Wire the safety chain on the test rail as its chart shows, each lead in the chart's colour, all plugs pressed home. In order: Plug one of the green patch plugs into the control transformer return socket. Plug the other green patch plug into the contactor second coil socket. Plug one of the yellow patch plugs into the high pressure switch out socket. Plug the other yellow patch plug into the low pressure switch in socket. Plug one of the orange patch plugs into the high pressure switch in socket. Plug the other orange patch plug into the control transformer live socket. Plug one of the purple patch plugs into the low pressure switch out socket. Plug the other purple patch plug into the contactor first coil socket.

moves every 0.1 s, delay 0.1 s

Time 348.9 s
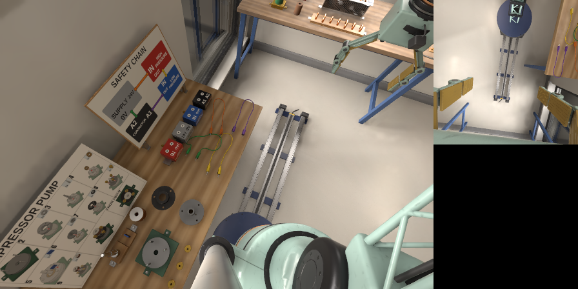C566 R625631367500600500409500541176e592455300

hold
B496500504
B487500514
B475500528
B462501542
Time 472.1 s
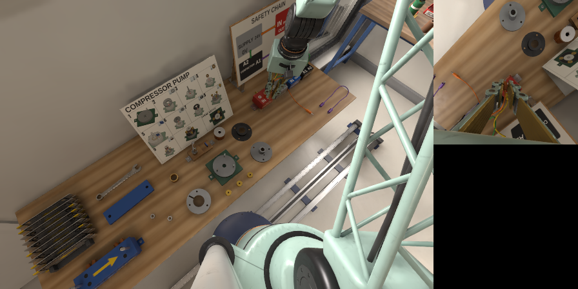C566 R560673387500600508402499517012e558479338

R492498502513486498500
R493499502514486499500
R493500502514486500500
R493502503514487502500
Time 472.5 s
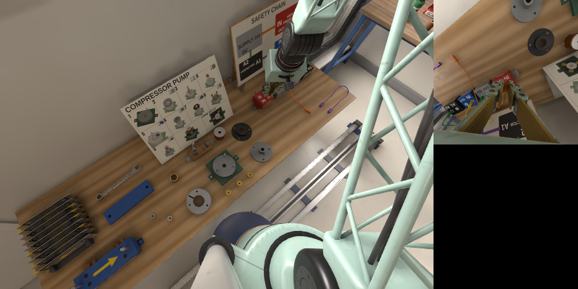C566 R556672387499595530400501494012e556476336

R495504503514487504500
R496505504515487506500
R497506504516489508500
R499509504515491509500
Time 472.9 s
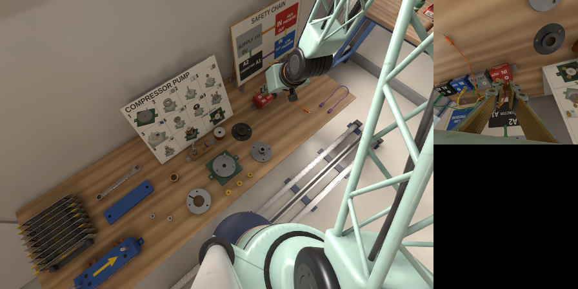C566 R554673389489588546403499478012e561480339

R499512506512493508500
R498513507507495507500
R499512505503497504500
R501509502
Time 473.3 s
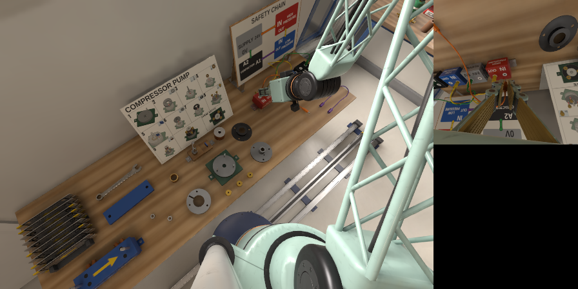C566 R553678391476579556405493468012e575494349

R501505500
R500504500
hold
hold
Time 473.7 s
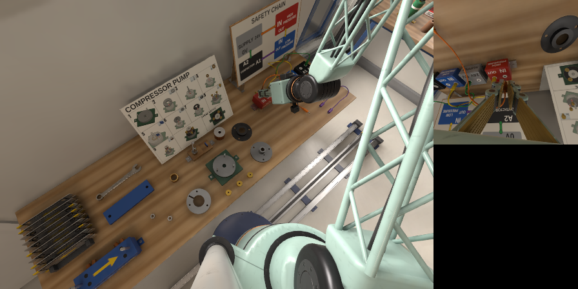C566 R554680391475579556406493468012e576495350

hold
R500503500
R500507500
R500507500
R500506500
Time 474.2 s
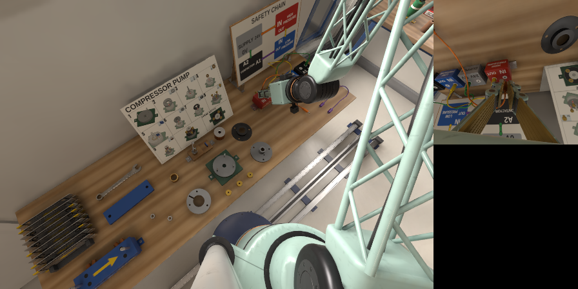C566 R553681391475579556405493468012e576497351

R500504500
R500505501
R500505500
R499506500
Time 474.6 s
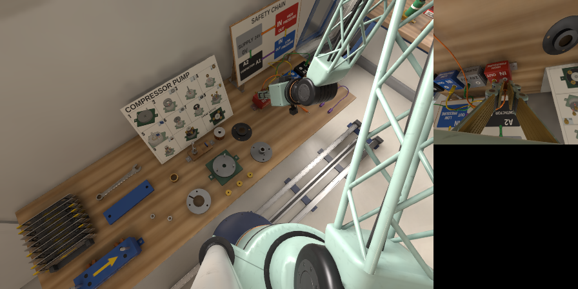C566 R554683392475578557405493468012e576500353

R499506499
hold
hold
R499505500
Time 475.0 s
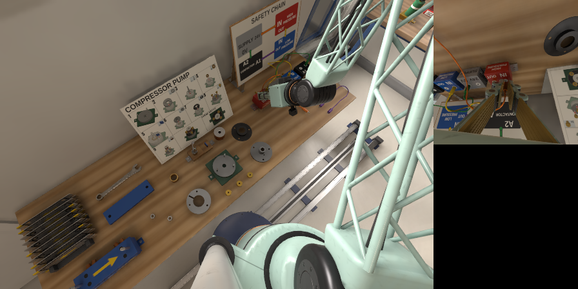C566 R554684392476578557405494468012e576500354

R500508501
R500511501
R499514501
R499516501
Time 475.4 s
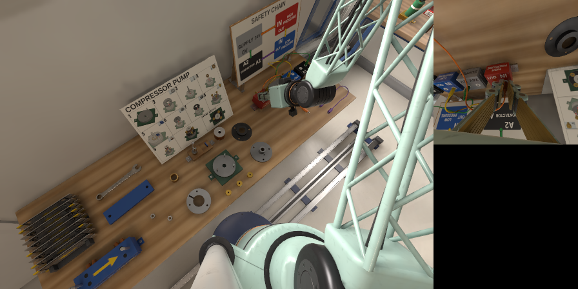C566 R554686392475578558405494468012e577503356

R499515501
R499515501
hold
hold
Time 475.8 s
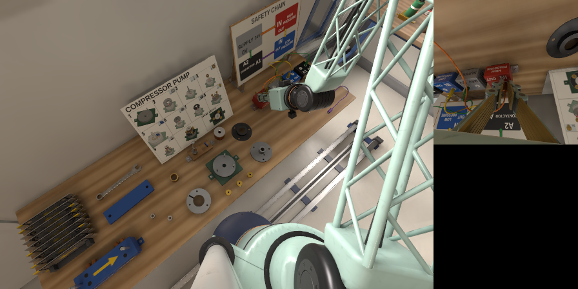C566 R554687392475577559406494468012e578505357

R499507501
R499502500
R499500500
R499498500
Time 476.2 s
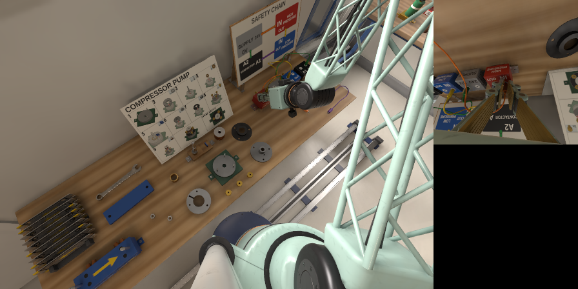C566 R554687392475579556406493468012e577503355

hold
hold
R499498500500500501510
hold
